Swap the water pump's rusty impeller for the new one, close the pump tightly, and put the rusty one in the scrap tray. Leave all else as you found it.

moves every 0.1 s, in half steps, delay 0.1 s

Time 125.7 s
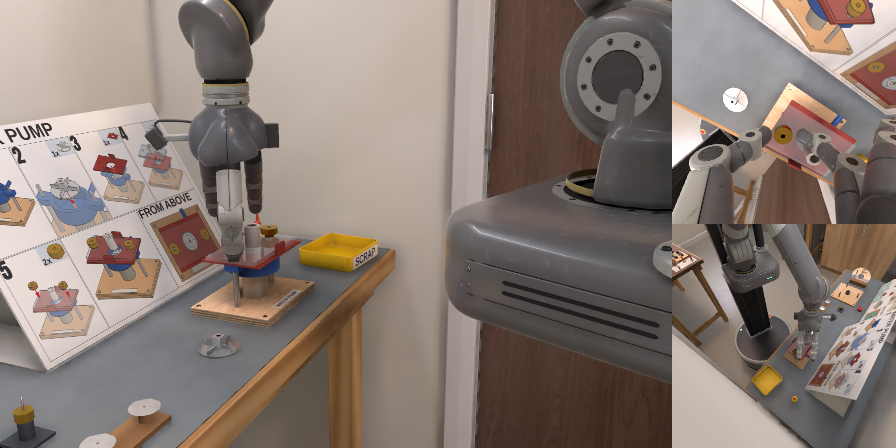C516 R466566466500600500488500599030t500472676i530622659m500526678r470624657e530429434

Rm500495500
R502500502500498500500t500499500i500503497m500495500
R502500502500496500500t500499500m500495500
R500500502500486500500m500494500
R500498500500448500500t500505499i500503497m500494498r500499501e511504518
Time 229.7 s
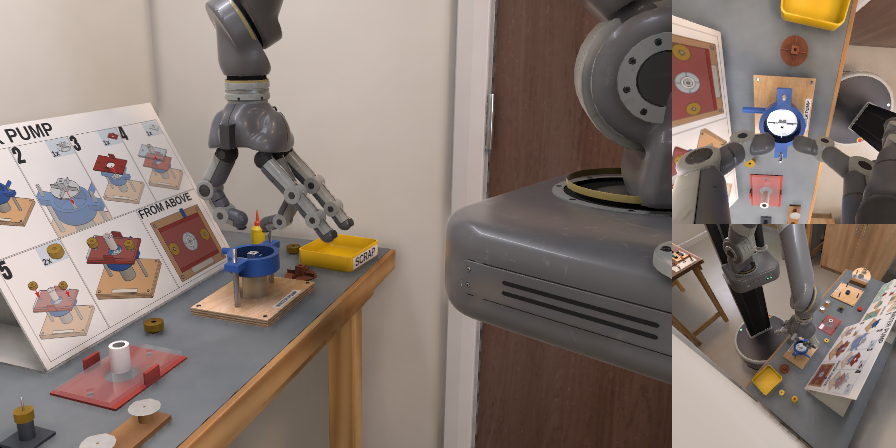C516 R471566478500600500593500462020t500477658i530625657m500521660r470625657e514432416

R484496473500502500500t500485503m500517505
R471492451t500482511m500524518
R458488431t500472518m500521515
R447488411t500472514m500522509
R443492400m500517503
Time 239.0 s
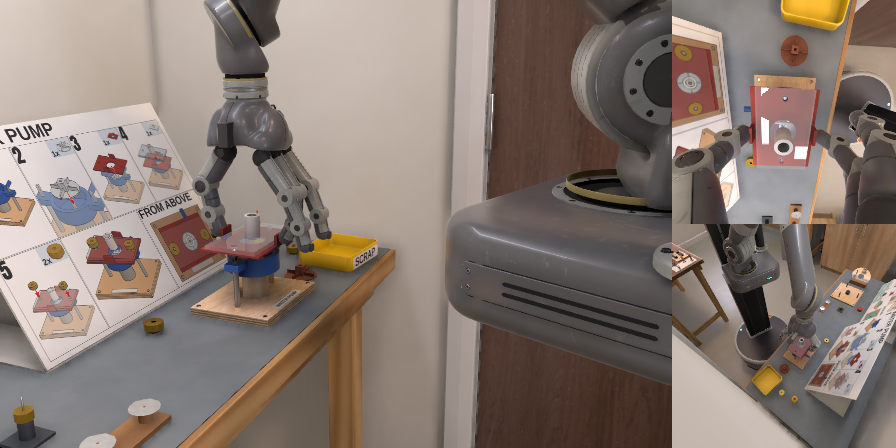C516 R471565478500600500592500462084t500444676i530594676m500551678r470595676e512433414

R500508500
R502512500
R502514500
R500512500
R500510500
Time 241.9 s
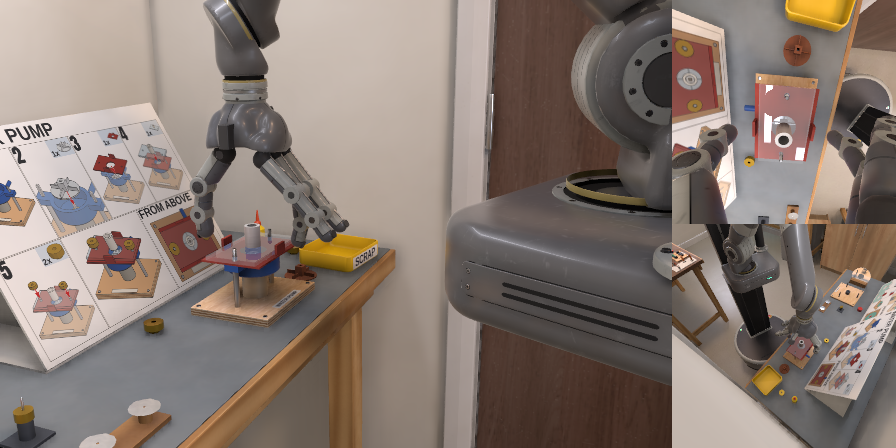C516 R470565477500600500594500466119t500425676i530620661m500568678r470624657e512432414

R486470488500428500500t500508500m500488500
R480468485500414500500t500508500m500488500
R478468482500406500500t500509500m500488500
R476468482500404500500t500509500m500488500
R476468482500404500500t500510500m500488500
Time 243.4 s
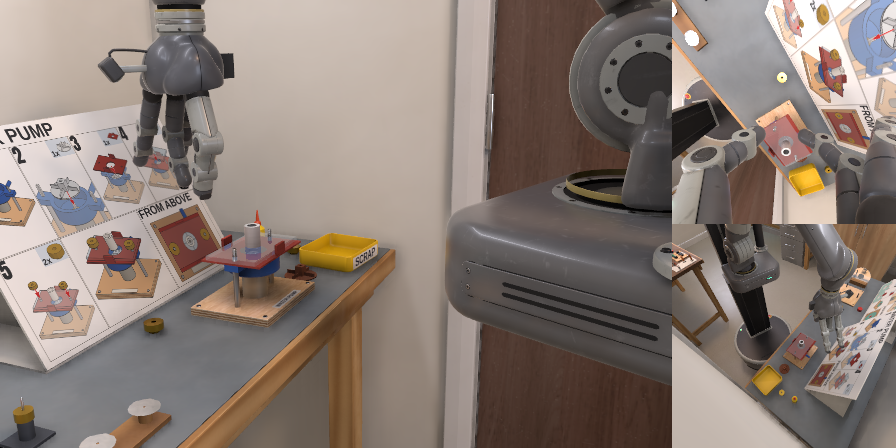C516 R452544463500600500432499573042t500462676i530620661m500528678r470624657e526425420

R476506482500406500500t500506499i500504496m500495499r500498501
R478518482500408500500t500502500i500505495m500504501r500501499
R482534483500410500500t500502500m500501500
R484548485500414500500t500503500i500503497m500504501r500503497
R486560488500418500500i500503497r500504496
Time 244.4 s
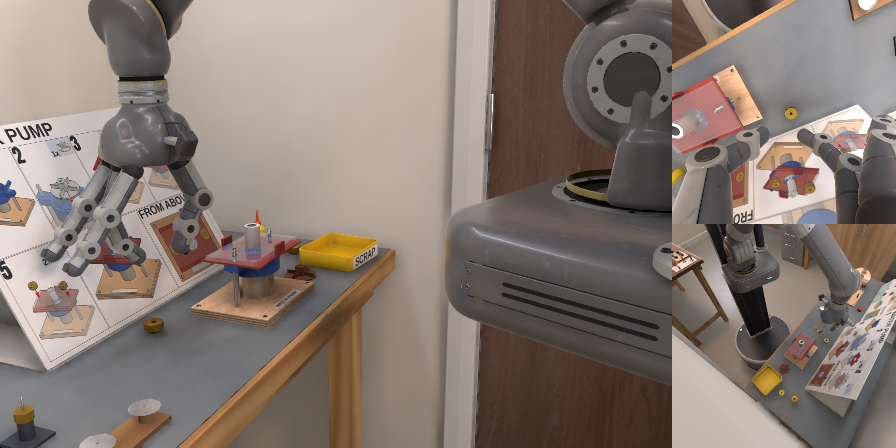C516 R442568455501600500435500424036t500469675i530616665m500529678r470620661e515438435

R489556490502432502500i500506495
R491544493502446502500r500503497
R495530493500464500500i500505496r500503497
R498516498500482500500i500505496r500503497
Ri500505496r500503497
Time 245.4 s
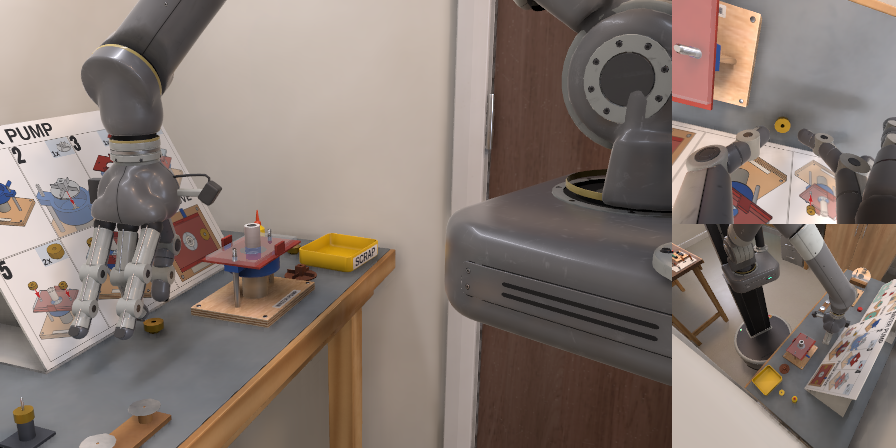C516 R440581453500600500481500402037t500469675i530624657m500529678r470615665e511444440

hold
R500502500r500505496
R500506502500498500500r500505496
R500512502r500505496
R502518502r500504496
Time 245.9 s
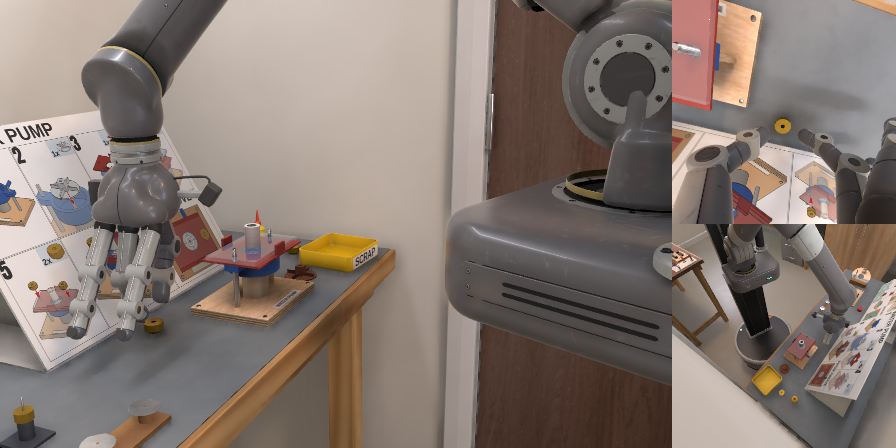C516 R440582453500600500482500402037t500469675i530625657m500529678r470621660e511445440

R502518502
R500518502
R500516500
R500516500
R500512500
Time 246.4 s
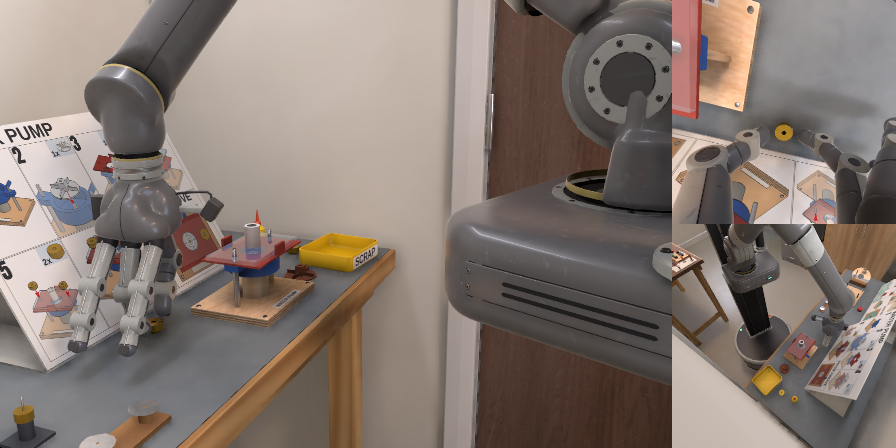C516 R440587453500600500482500402037t500469675i530625657m500529678r470624657e509448442

R500508500
hold
hold
Rt500504500m500496500
hold
Rm500496500
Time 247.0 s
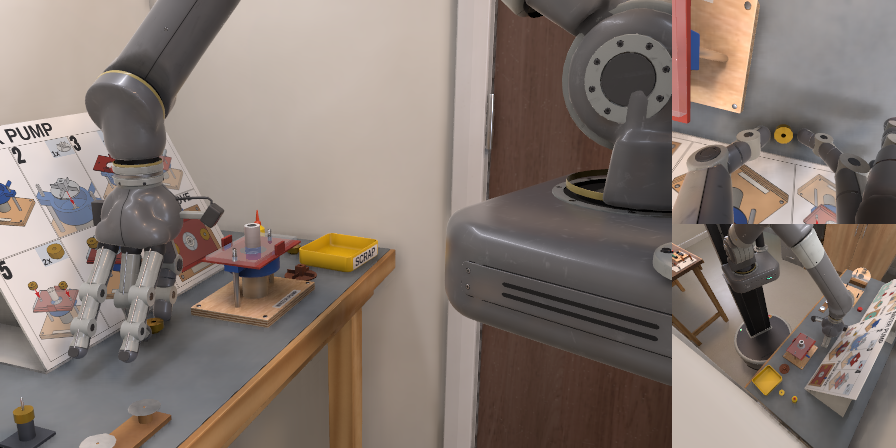C516 R440588453500600500482500402034t500470675i530625657m500528678r470624657e508448442

Rt500504500m500496500
Rm500496500
Rt500504500m500496500
Rt500504500m500496500
Rm500496500
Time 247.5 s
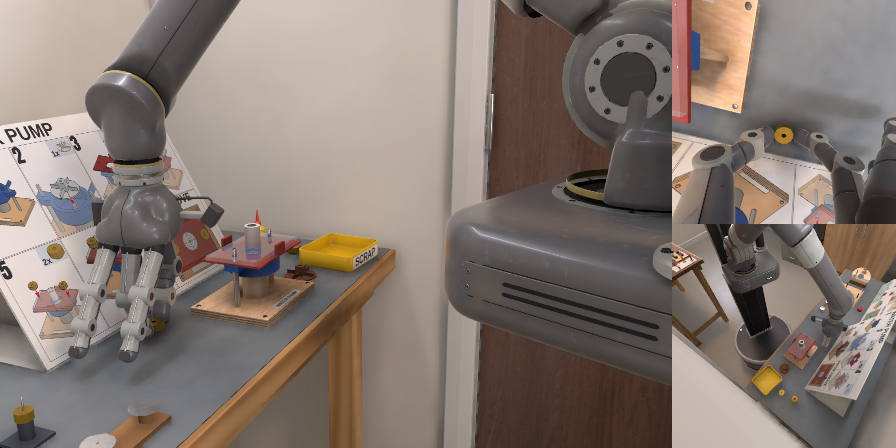C516 R440588453500600500482500402022t500476675i530625657m500522678r470624657e508448442

Rt500504500m500496500
Rt500502500i500499501m500496499r500499501
Rt500505498i500493506m500491496r500494505
Rt500508497m500486495r500493506
R500500500i500492506r500492506
R500498500t500509497i500492506m500486495r500492506
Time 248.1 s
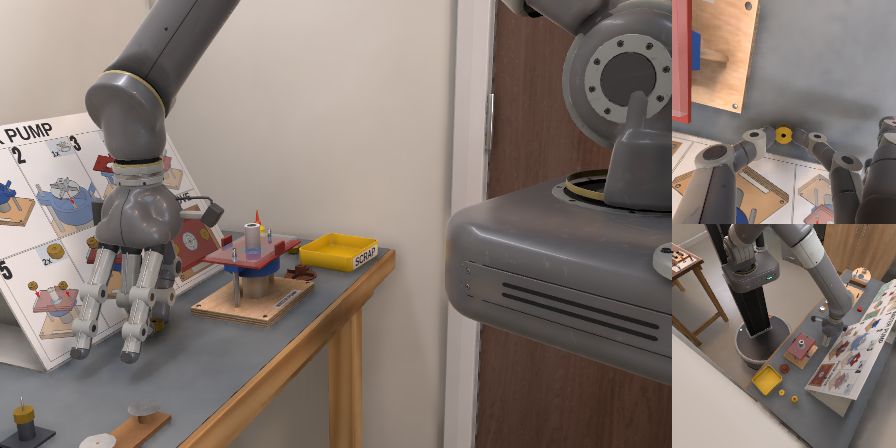C516 R440588453500600500482500402019t500477675i530619662m500520677r470619662e508448442

R500494500i500492506r500492506
R500488500i500492505r500492505
R502480502498502500500i500492505r500492505
R508468503498506500500i500492505r500492505
R515450508500512500500i500492505r500492505
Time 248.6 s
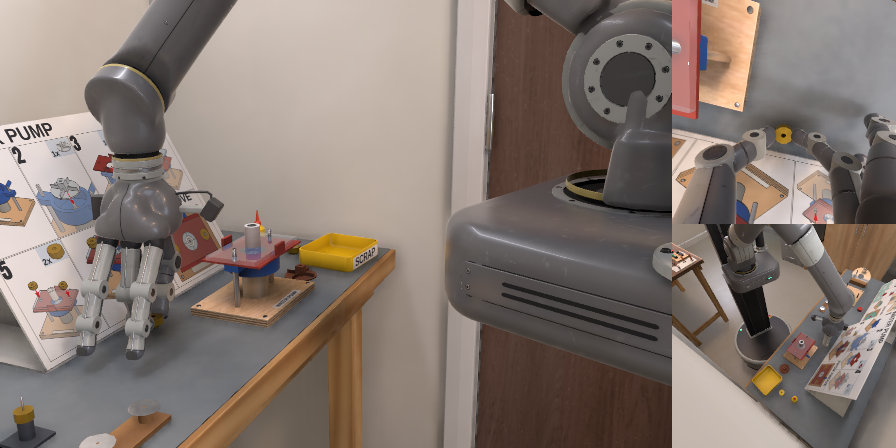C516 R440585453500600500482500402019t500477675i530608670m500519677r470608669e509447442

R522428512500520500500i500492504r500492504
R532410515500526500500r500493503
R539400520500532500500i500496502r500494503
R549406524498540498500i500496501m500487496
R558426529498546498500
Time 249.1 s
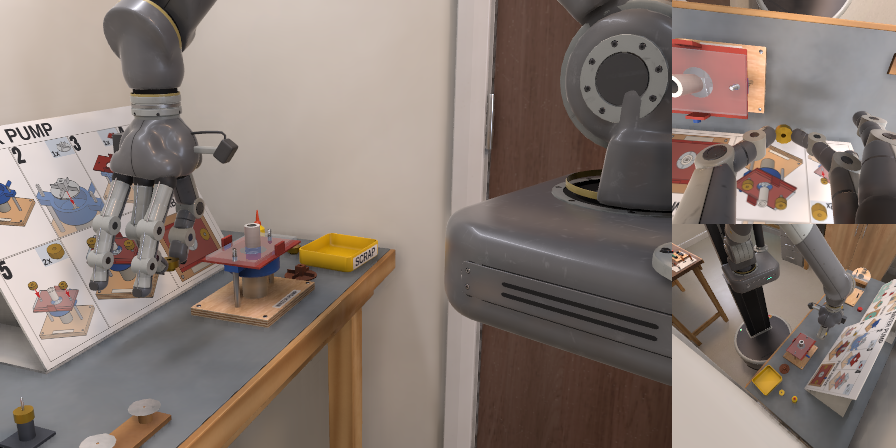C516 R447565457499600500462500408019t500477675i530598675m500519677r470597675e522434436

R563462534500550498500
R565498534500550498500
R553526526498540500500
R533536519498526500500
R519532509500514498500
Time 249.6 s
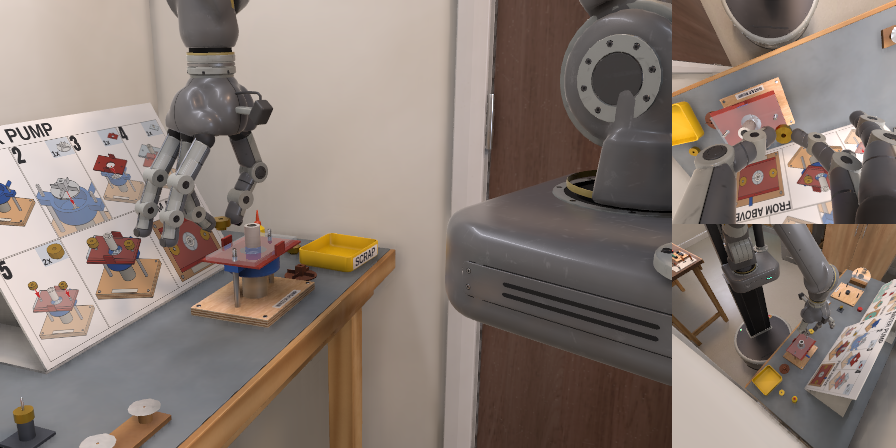C516 R464559465499600500425499434019t500477675i530594676m500519678r470595676e533427432

R508520503
R502510500
hold
hold
hold
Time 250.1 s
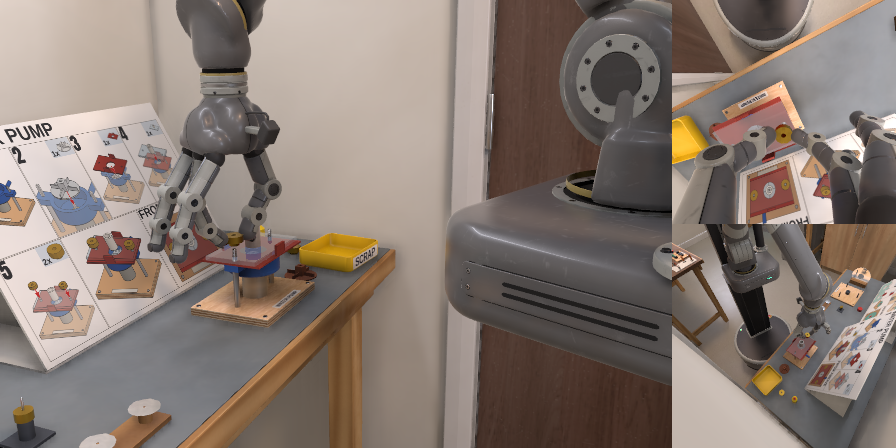C516 R465563466500600500422500437019t500477675i530594676m500519678r470595676e531428433

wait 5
R500500500
R500502498
R500504498
R500506498
R500508500
R500510500
R500508500
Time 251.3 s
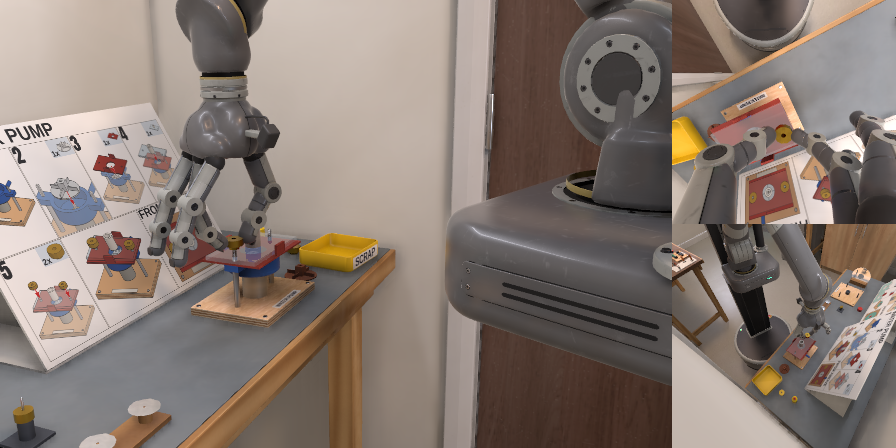C516 R465564466500600500423500437019t500477675i530594676m500519678r470595676e530428434

R500506500
R500504500
hold
hold
R500500500500520502500
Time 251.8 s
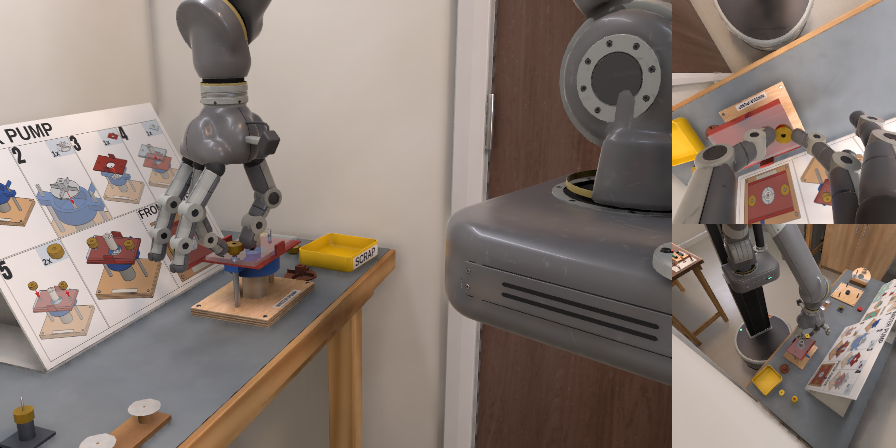C516 R465566466500600500423500437019t500477675i530594676m500519678r470595676e530429434

R500500500500544502500
R498500500500570500500
R498500500500592500500
R498500500500602500500
R498500500498604500500
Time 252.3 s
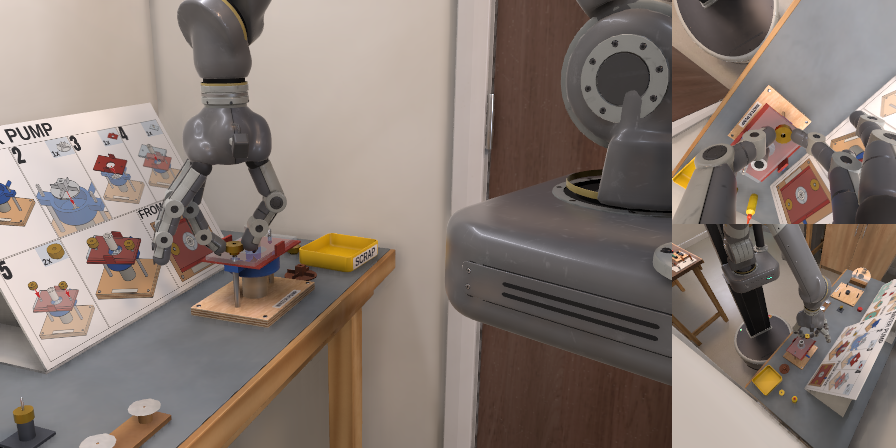C516 R465566466500600500400500493018t500477675i530594676m500519678r470595676e527428430

R498500502498606500500
R498500502500606500500
R498500500500604500500
R500500500500604500500
R500500502500604500500
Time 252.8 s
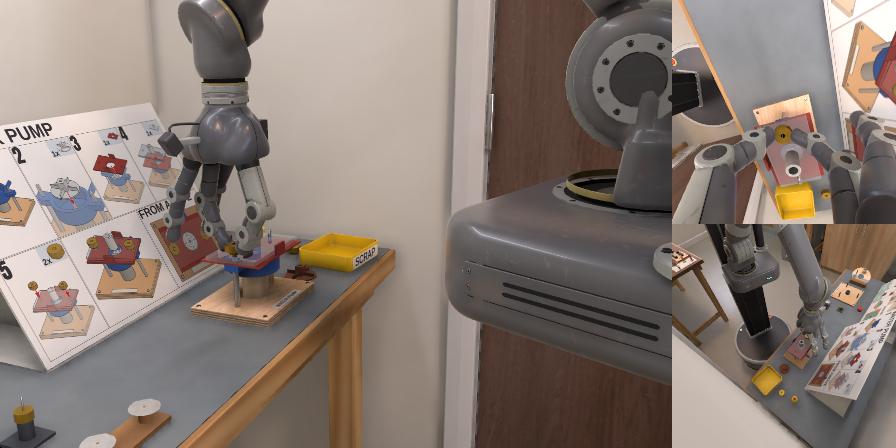C516 R465566466500600499433500574018t500477675i530594676m500519678r470595676e524428425

R498500502500596500500
R498500502500560500500
hold
R498500502502502500500
hold
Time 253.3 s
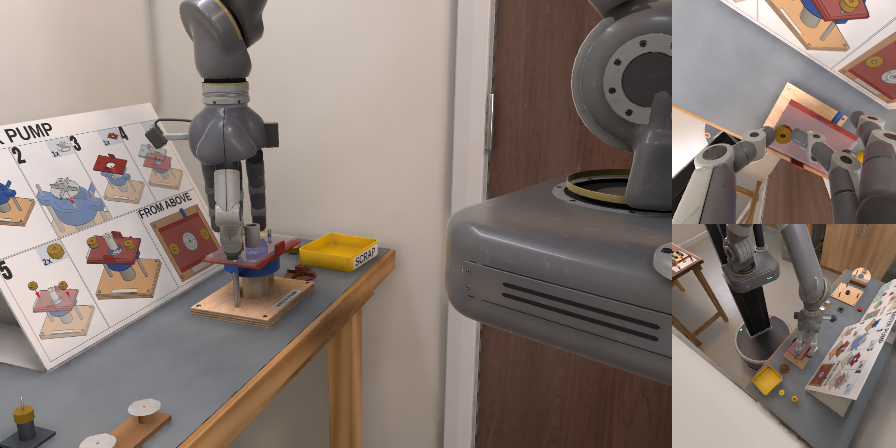C516 R466566466500600499493501600018t500477675i530594676m500519678r470595676e520429421

hold
Rt500507498m500491497
R500500502500492500500t500502499m500497499
R500500502500460500500t500499500m500501500
R498502502500428500500t500498500m500502500
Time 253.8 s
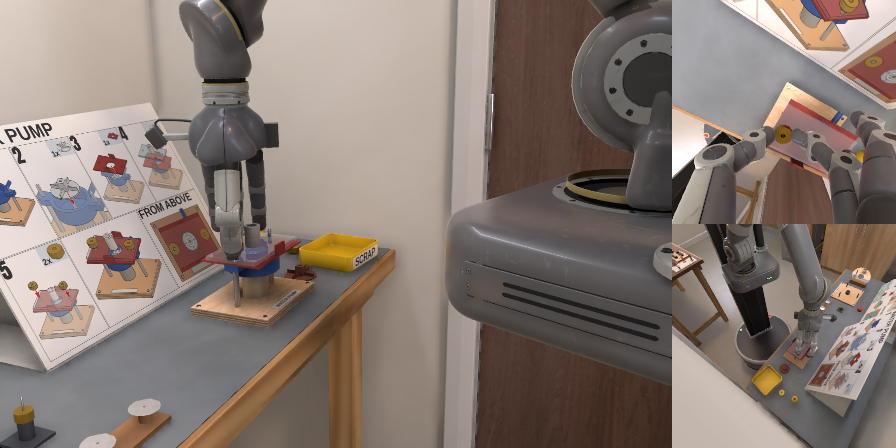C516 R466566466500600500488500599020t500476676i530594676m500520678r470595676e521428421

R498500500500408500500t500497500m500503500
R500500500500398500500t500497500m500503500
R502500500500398500500i500504498m500503500r500504498
R500500500500410500500
R490500500500446500500t500501500i500514493m500502500r500516491
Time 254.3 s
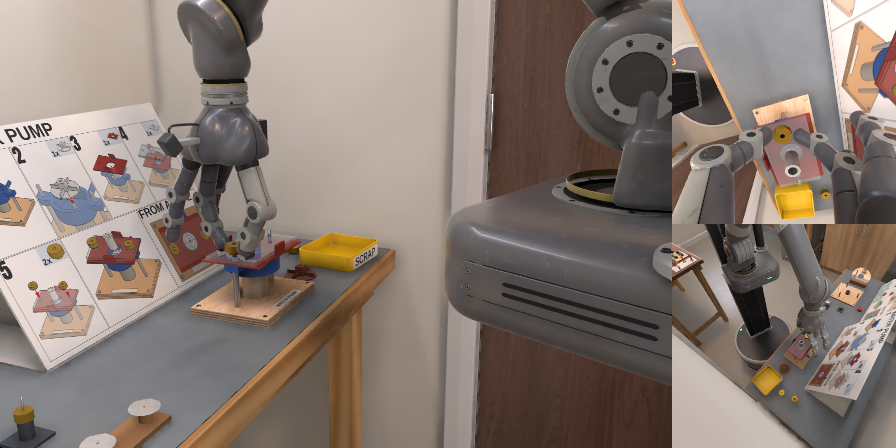C516 R465566466500600500415500552028t500472676i530596675m500524678r470596676e525428427

R480500501500482500500t500501500i500521488r500519489
R475500494t500501500i500519489r500518489
R470500487r500510492
R468500483t500506499i500504497
R478500482t500509498r500504496
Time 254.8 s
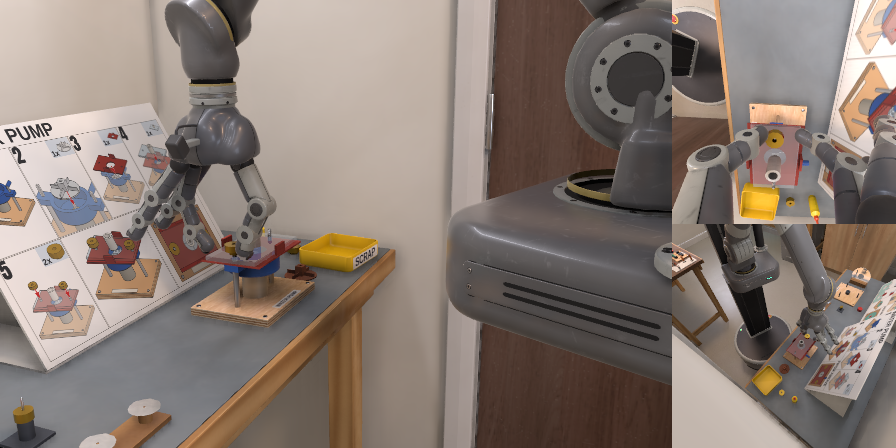C516 R461566465500600500408500538036t500466677i530618663m500525678r470618663e523430428

R528500476t500509498r500504496
R572500469t500507498r500507494
R559498487t500501500i500502498r500509493
R516500513t500498500i500504497
R493504529i500504496r500505496
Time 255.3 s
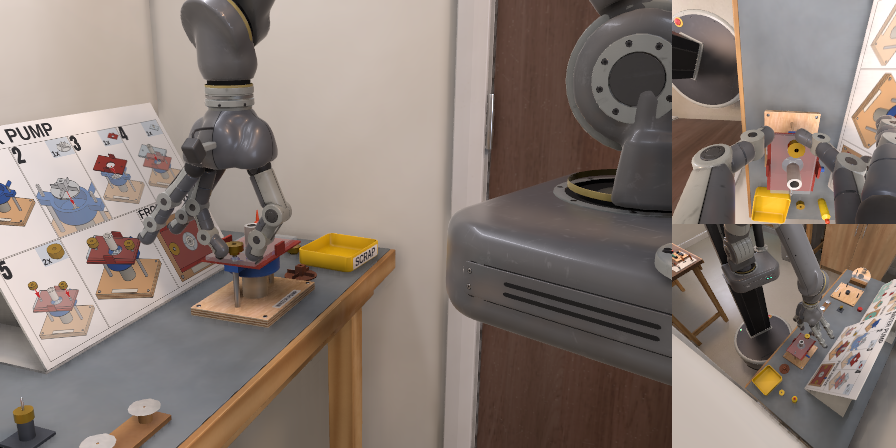C516 R468565459499600501408499538027t500475675i530619662m500525678r470618663e528426424

R496502536r500502498
R511500536i500501499
R517500531i500502498r500501499
R520500527m500495499r500502498
R514500525i500503497m500494498
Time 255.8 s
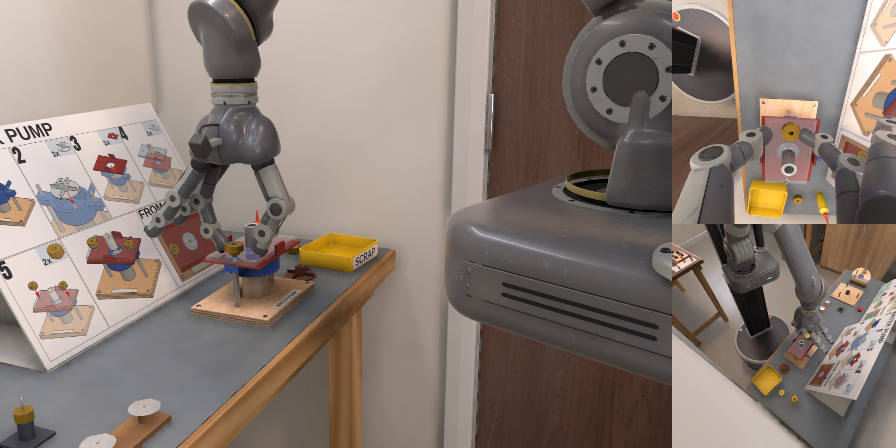C516 R469566468500600500408500538034t500473675i530620661m500530679r470621660e528427428

R482502526i500503497m500494498r500504496
R450502523i500503497m500499500
R457502503i500503497r500503497
R484500483i500503497r500503497
R495498469t500501500m500501500
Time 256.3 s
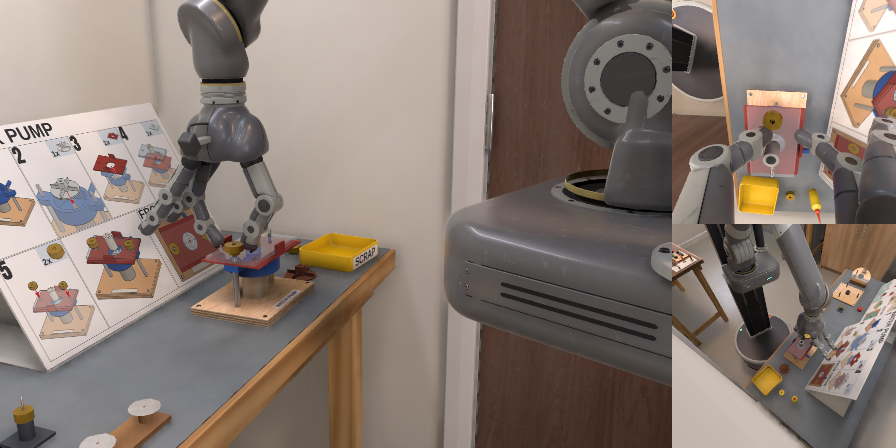C516 R464566472500600500408501539030t500472676i530617663m500525678r470620661e524430431

R489498464r500503497
R479498468r500503497
R471500475t500506499i500506495r500503497
R469500481t500508498r500507494
R480500483t500510498r500507494
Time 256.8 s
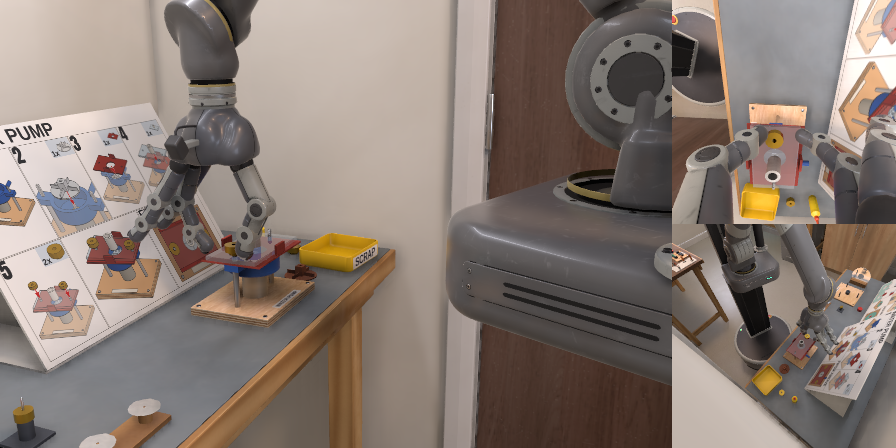C516 R461566465500600500408500539036t500466677i530616665m500526678r470617663e523430428

R528500476t500510498i500505496r500508493
R572498469i500505496r500503497
R559498487t500500501i500505496
R518500513t500497500i500504496
R493504529
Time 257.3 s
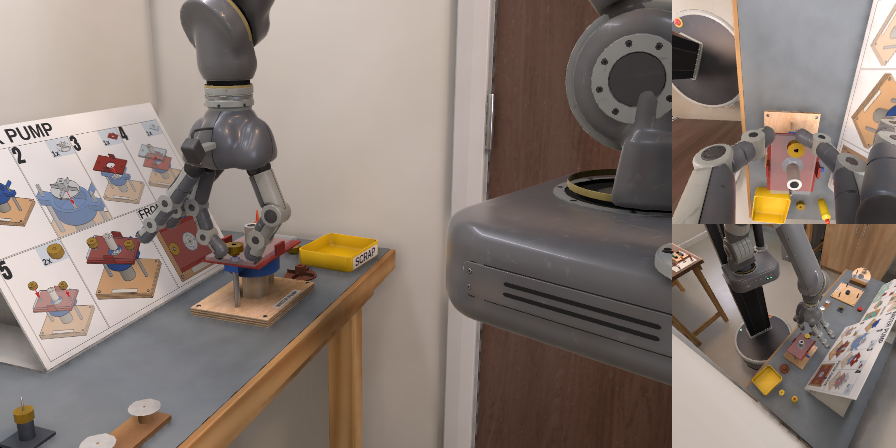C516 R468566459499600501408499539026t500476675i530622660m500526678r470624657e528426424

R496502536t500497500
R509500536
R517500531m500497500
R520500527m500495499
R514500525500500500500m500493499
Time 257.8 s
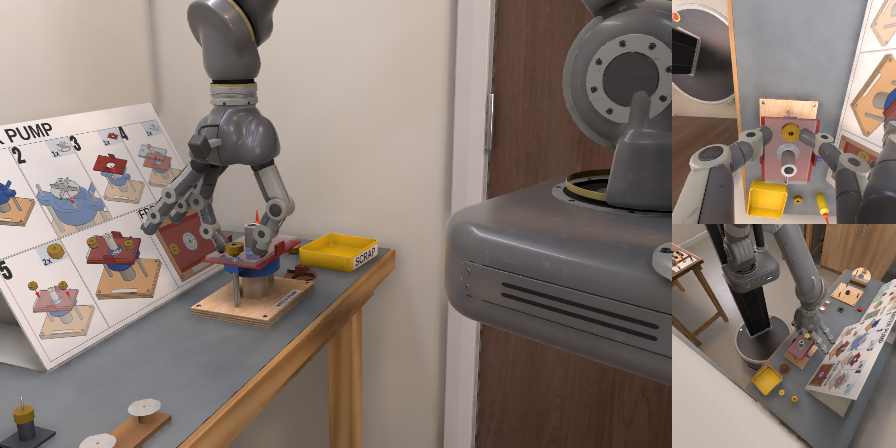C516 R469566467500600500408500538034t500472675i530624657m500530679r470625657e527427428

R482500526
R452500525m500499500
R459502504m500501500
R482500483
R495498469m500501500
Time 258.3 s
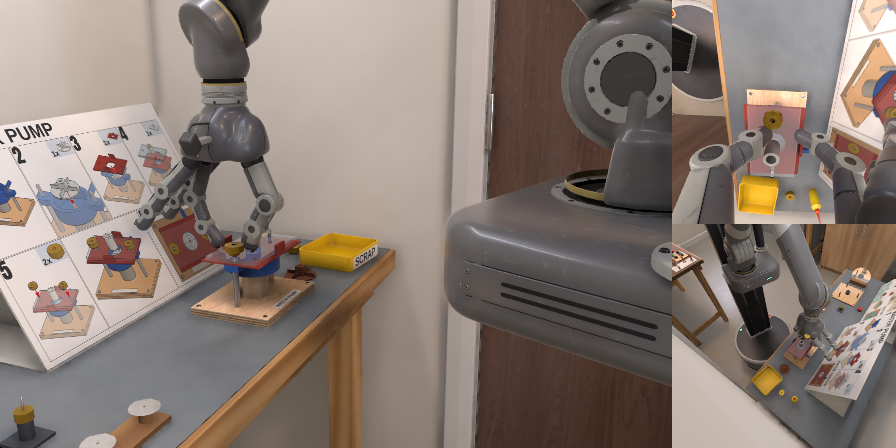C516 R464566472500600500408500538029t500472676i530624657m500524678r470625657e524430431

R489500464t500502500
R479500468
R471500475t500506499
R469498481t500509498
R478498482t500510498
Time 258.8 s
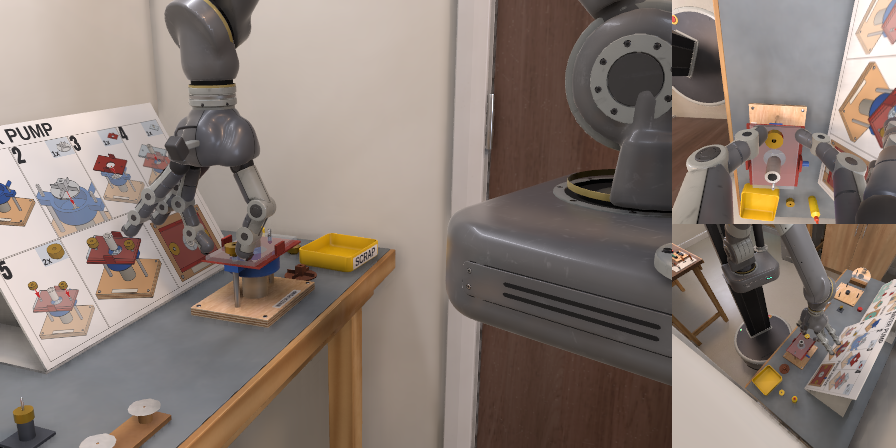C516 R461566465500600500408500538036t500466677i530624657m500525678r470625657e523430428

R528500476t500510498
R574500467t500507498
R561498475t500501500
R522498491t500497501
R500502500
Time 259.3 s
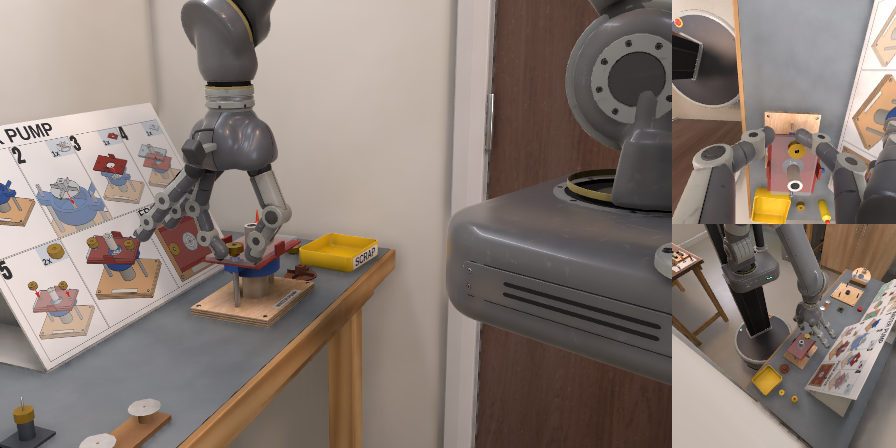C516 R469566458499600500408499538026t500476675i530624657m500525678r470625657e528425424

hold
R500498502t500498500
R496500512
R494502523
R495500530
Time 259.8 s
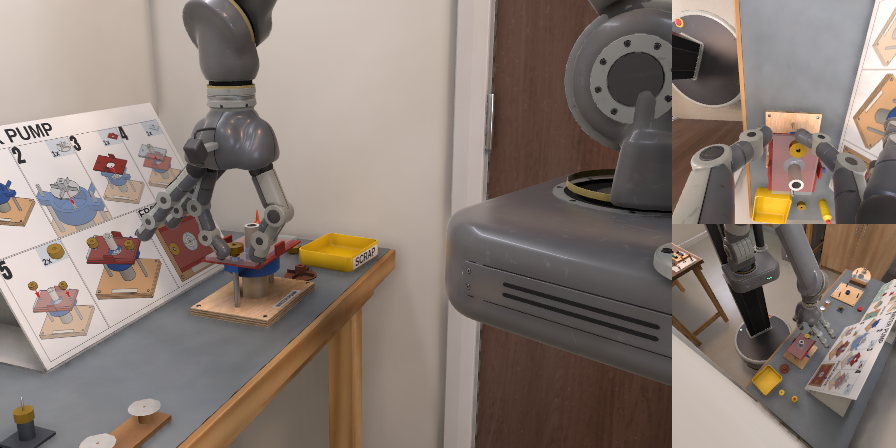C516 R468566460500600500408500538029t500472676i530624657m500525678r470625657e527426425

R499500534
R509500534
R517500531
R522500526m500495499
R514500525
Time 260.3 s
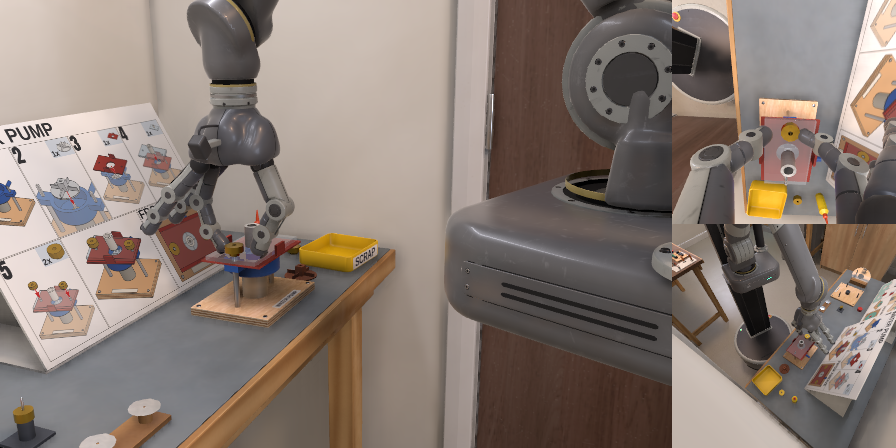C516 R469566467500600500408500538034t500472676i530624657m500529679r470625657e527427428

R482500526m500495499
R452500523m500499500
R459502504m500501500
R482500483
R495498469
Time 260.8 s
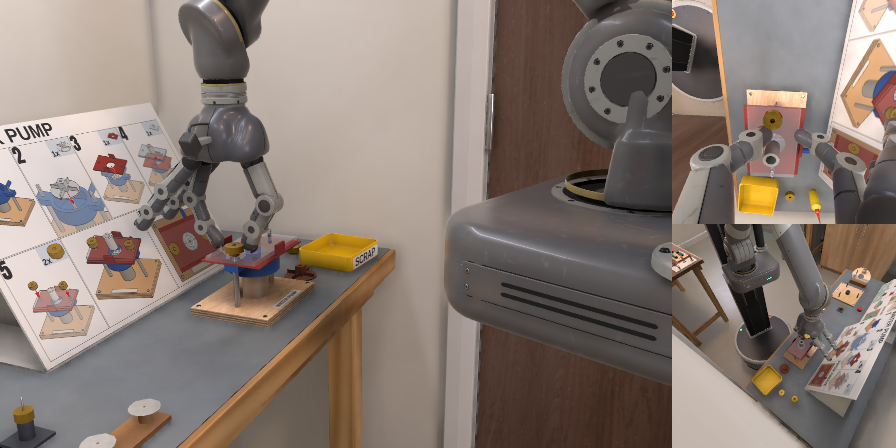C516 R464566472500600500408500538030t500471676i530624657m500525678r470625657e524430430

R490500462
R479498466t500504499
R471498475t500506499
R470498483t500508498
R480500485t500510498
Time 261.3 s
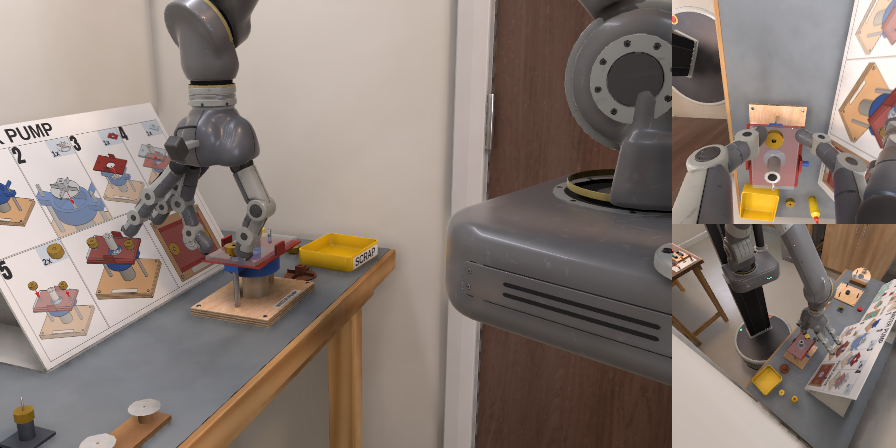C516 R460566464500600500408500538035t500466677i530624657m500526678r470625657e522430427

R528500476t500510498
R572498469t500508498
R559498485t500501500
R516500513t500497501
R493502529
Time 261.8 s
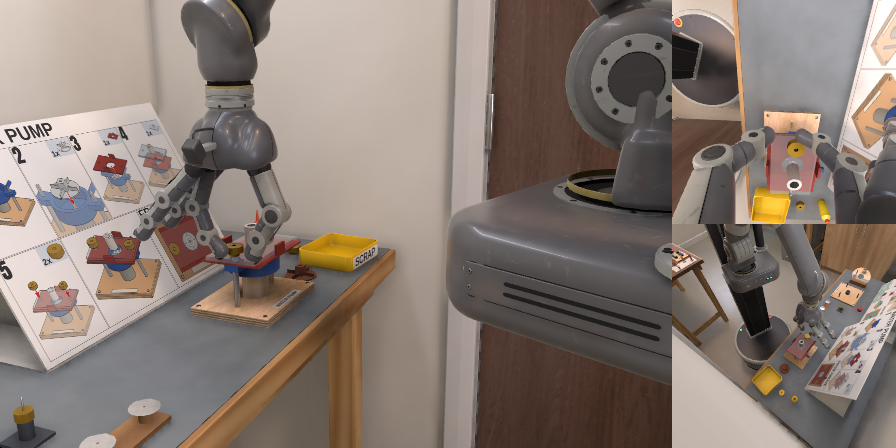C516 R469566459499600500408499538026t500476675i530624657m500526678r470625657e528426424

R496500536
R509500536t500498500
R517502531
R520502527m500495499
R514500525m500494499
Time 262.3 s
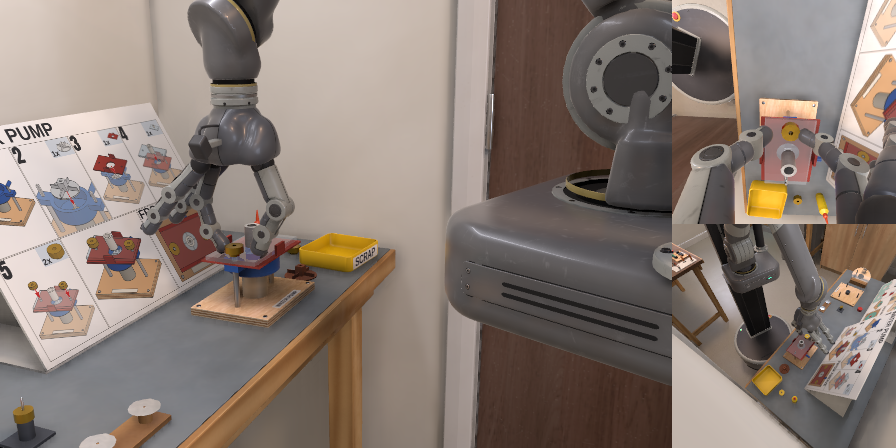C516 R469566468499600500408500538034t500472676i530624657m500530679r470625657e528427428

R482500526m500494499
R452500525m500499500
R459500504
R482500483
R495498469m500501500
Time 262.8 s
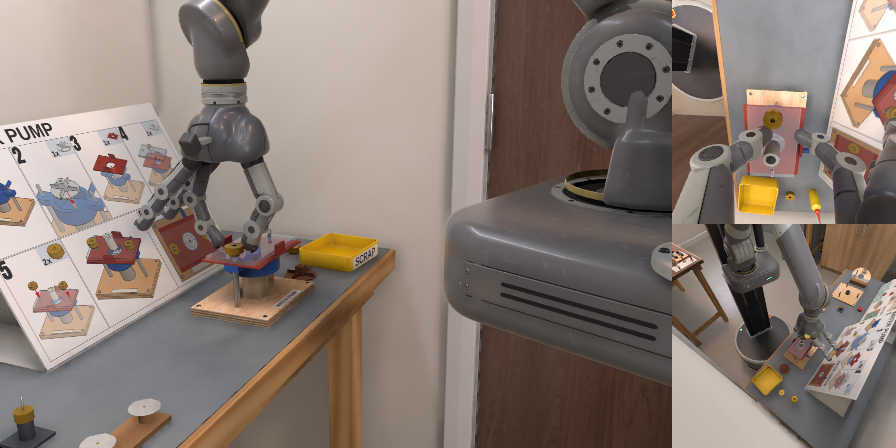C516 R464566472500600500408500538030t500471676i530624657m500525678r470625657e524430430

R489498464t500502500
R479500468
R471500475t500507499
R469498481t500509498
R478498482t500510498
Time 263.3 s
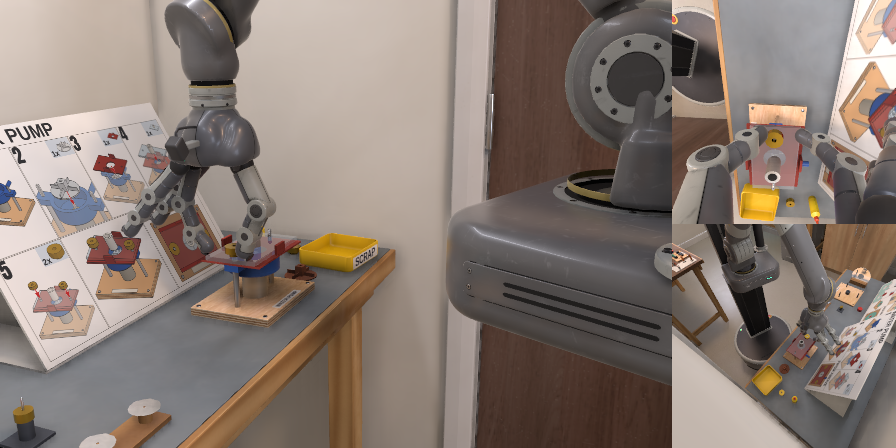C516 R460566464500600500408500538035t500466677i530624657m500525678r470625657e522430427

R528500476t500510497
R572500469t500507498
R559498487t500500499
R518498513t500497501
R495502530t500496501
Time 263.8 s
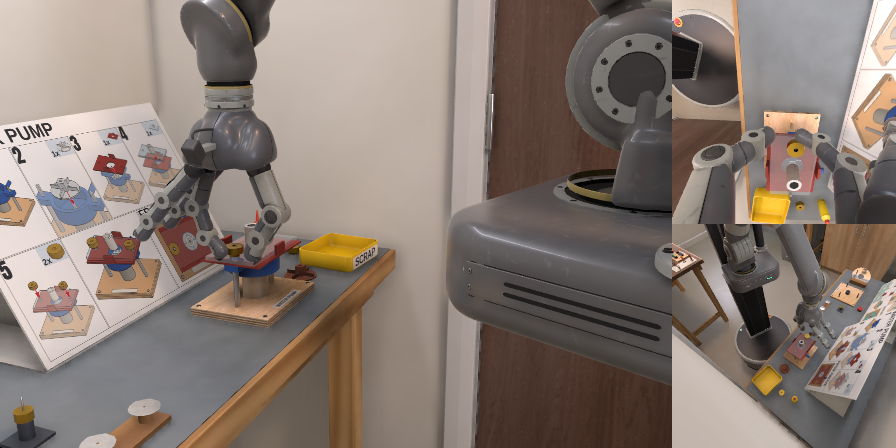C516 R468566460499600500408499538026t500476675i530624657m500525678r470625657e528426425

R496502536
R509500536
R517500533
R520502527m500495499
R514502525m500494499
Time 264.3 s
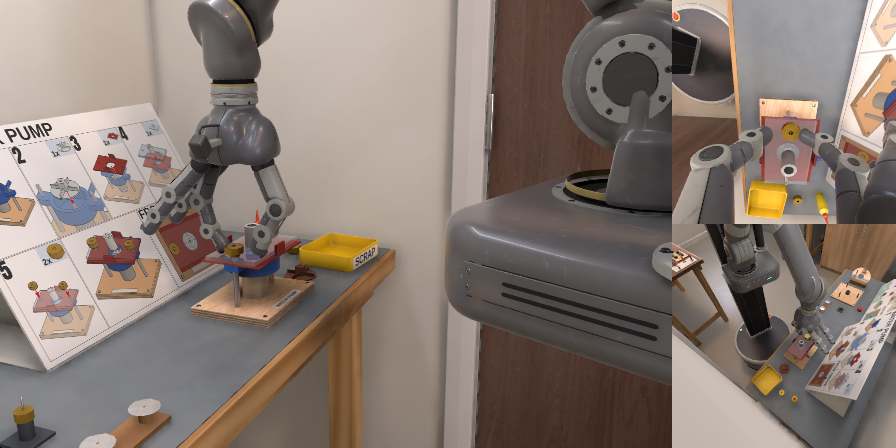C516 R469566467499600500408500538033t500473676i530624657m500530679r470625657e528427428

R482500526m500494499
R452498525m500499500
R459500516
hold
Rm500501500
